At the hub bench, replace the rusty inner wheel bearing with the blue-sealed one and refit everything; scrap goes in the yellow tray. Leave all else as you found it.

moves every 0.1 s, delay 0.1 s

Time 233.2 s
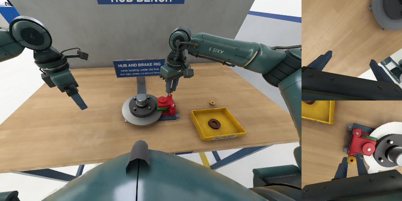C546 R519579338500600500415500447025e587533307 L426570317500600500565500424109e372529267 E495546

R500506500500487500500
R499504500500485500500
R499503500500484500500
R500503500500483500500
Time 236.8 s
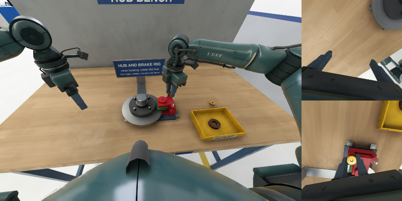C546 R519584338500600500536500407025e587531307 L426570317500600500565500424109e372529267 E495546

R500502501501544500500
R500502501501522500500
hold
hold
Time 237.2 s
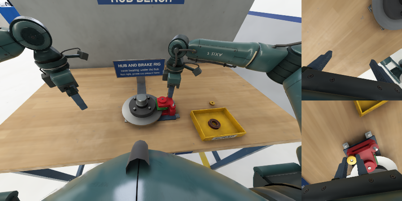C546 R519584338500600499487499401025e587530307 L426570317500600500565500424109e372529267 E495546

R500500500500500500500
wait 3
R500501500501477500517
R500502501501454500500
R500502500500446500500
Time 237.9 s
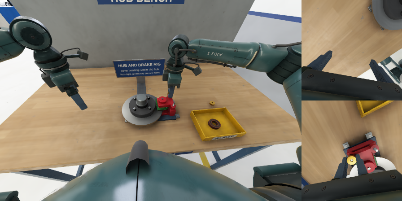C546 R519584338500600499491500400025e587530307 L426570317500600500565500424109e372529267 E495546

R500500500500445500500
R500499500500445500500
R500500500500445499500
R500500500500445499500
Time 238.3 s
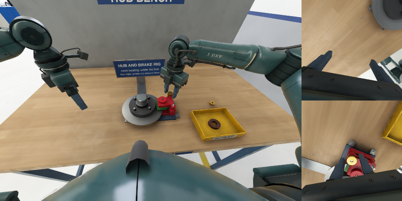C546 R519585338500600500574500433042e588532307 L426570317500600500565500424109e372529267 E495546

R500500500500445500500
R500500500500445500500e500500500
R500500500500445500500
R499500500500445500500
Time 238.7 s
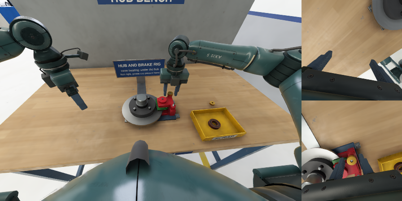C546 R519585338500600500599500510042e587533307 L426570317500600500565500424109e372529267 E495546

R500500500500445500500
R500500500500445500500
R500500500500445500500
R500500500500445500500e500499500
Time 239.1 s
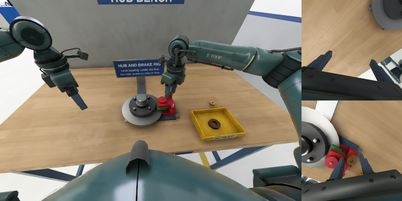C546 R519585338500600500567500574042e587534307 L426570317500600500565500424109e372529267 E495546

R500500500501445499500
R500500500501445499500
R500500500500445500500
R500500500499445500500
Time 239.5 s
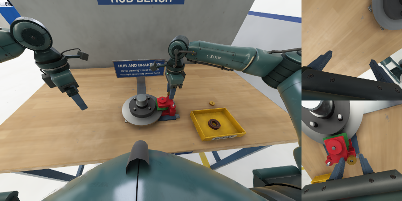C546 R519585338500600500480500598042e587534307 L426570317500600500565500424109e372529267 E495546

R501500500500445499500
R500499500500445499500
R500499500500449500472
R500500500500468500500
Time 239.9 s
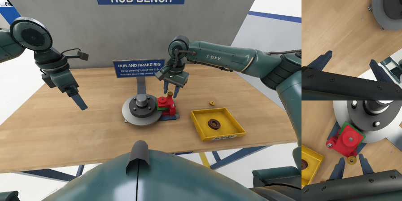C546 R519585338500600500419500559042e587535307 L426570317500600500565500424109e372529267 E495546

R500501500500493500500
R499501500500522500500e499496500
R500501500500544500500
R500501500500553501500
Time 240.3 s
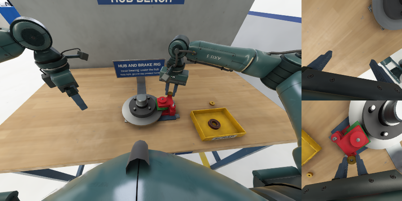C546 R519584338500600500408500539024e587534307 L426570317500600500565500424109e372529267 E495546

R500501500500555501500
R499501500500555501500
R499501500500555501500
R499501500500555501500
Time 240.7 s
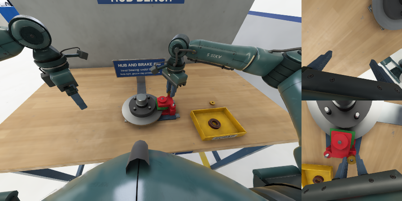C546 R519584338501600500465500594023e587534307 L426569317500600500565500424109e372529267 E495546

R499501500500555501500e502497499
R499501500501555501500
R499501501501555501500
R499501501501555501500
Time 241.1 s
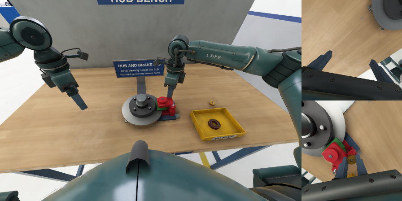C546 R519585338501600499537500593023e587533307 L426570317500600500565500424109e372529267 E495546

R499501501501556501500
R499501501501556501500e501496499
R500501501501555501500
R500501501501555501500
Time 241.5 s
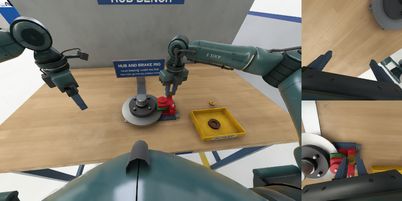C546 R519584338500600499597500525023e587532307 L426570317500600500565500424109e372529267 E495546

R500501501501555500500
R500501501501555500500
R500501501501555500500
R500501501501555500500e501495499
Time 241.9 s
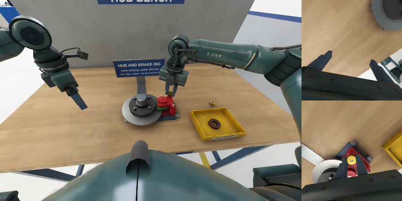C546 R519584338500600499583500445023e587532307 L426570317500600500565500424109e372529267 E495546

R500501501501555500500
R500501501501555500500
R501501501501551500500
R501501501501532500500
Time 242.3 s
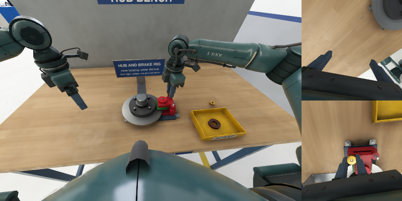C546 R519584338500600499515499401023e587530307 L426570317500600500565500424109e372529267 E495546

R501501501501512500500
hold
hold
R500501500501476500518
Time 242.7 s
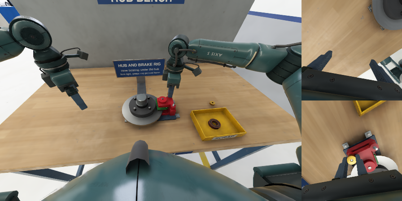C546 R519584338500600499486499401023e587530307 L426570317500600500565500424109e372529267 E495546

R501501500501453500500
R501501500501445500500
R500499501501444500500
R499499501500445500500
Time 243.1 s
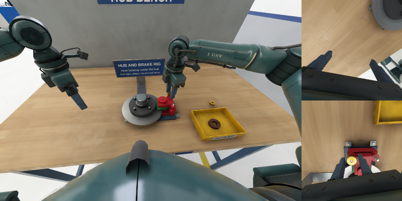C546 R519585338500600500540500408041e588531307 L426570317500600500565500424109e372529267 E495546

R500500500500445499500e500499500
R500500500501445499500
R500500500500445500500
R500500500500445500500
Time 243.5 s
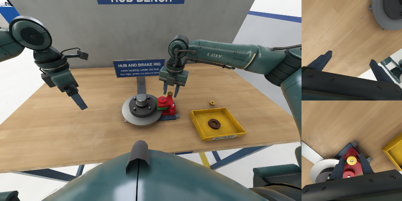C546 R519585338500600500595500469041e587532307 L426570317500600500565500424109e372529267 E495546

R500500500500445500500
R500500500500445499500
R500500500500445499500
R500500500500445500500
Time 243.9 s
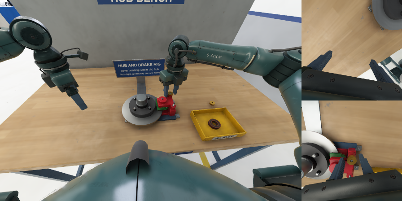C546 R519585338500600500587500550041e587533307 L426570317500600500565500424109e372529267 E495546

R500500500500445500500e502500499
R500500500500445500500
R500500500500445500500
R500500500500445500500
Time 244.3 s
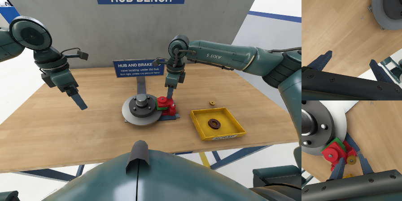C546 R519585338500600500531500595041e587534307 L426570317500600500565500424109e372529267 E495546

R500500500500445499500
R500500500500445499500
R500500500500445500500e500499500
R500500500500445500500
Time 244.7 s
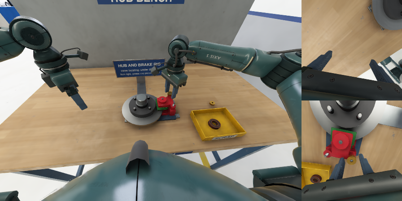C546 R519585338500600500442500581041e587535307 L426570317500600500565500424109e372529267 E495546

R500500500500449500473
R500500500500468500500
R500500500500493500500
R500500500500522500500
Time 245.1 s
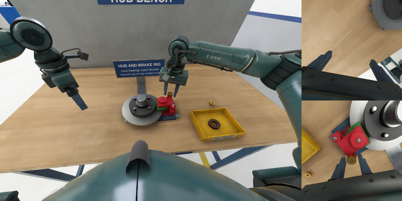C546 R519585338500600500404500528036e588535307 L426570317500600500565500424109e372529267 E495546

R500501500500544500500
R500501500500553500500
R500501500500555500500e499495500
R500501500500555500500
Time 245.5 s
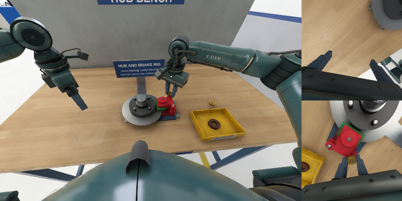C546 R519585338500600500423500564025e587535307 L426570317500600500565500424109e372529267 E495546

R499501500500555501500
R499501500500555501500
R499501500500555501500
R499501500500555501500
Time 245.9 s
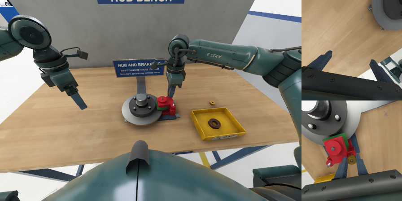C546 R519584338500600500496500600025e587533307 L426569317500600500565500424109e372529267 E495546

R499501501501555501500
R499501501501555501500
R500501501501555501500e502497499
R500501501501555501500
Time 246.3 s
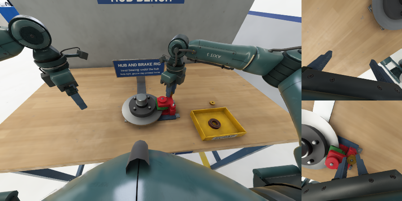C546 R519584338501600499571500570025e587533307 L426569317500600500565500424109e372529267 E495546

R500501501501555501500
R500501501501556501500
R500501501501556501500e501496499
R500501501501555501500
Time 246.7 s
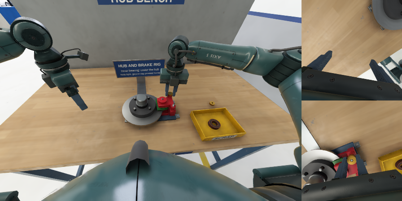C546 R519585338500600499599499483025e587533307 L426570317500600500565500424109e372529267 E495546

R500501501501555501500
R500501501501555501500
R500501501501555500500
R500501501501555500500
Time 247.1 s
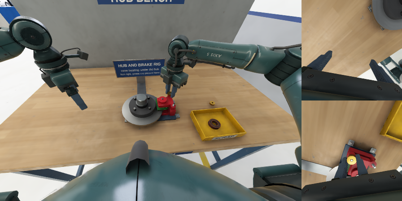C546 R519585338500600499562499422025e587531307 L426570317500600500565500424109e372529267 E495546

R500501501501551500500
R500501501501532500500
R500501501501512500500
hold
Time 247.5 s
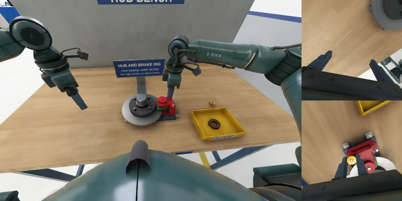C546 R519585338500600499488499401025e587531307 L426570317500600500565500424109e372529267 E495546

hold
R500500500501476500517e501496499
R500500500501453500500
R500500501501445500500
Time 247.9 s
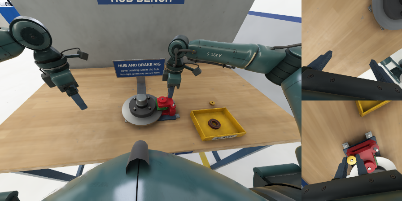C546 R519585338500600499500499400027e587530307 L426570317500600500565500424109e372529267 E495546

R501500501501445500500
R500500500501445500500
R500500499501445499500
R500500500500445499500
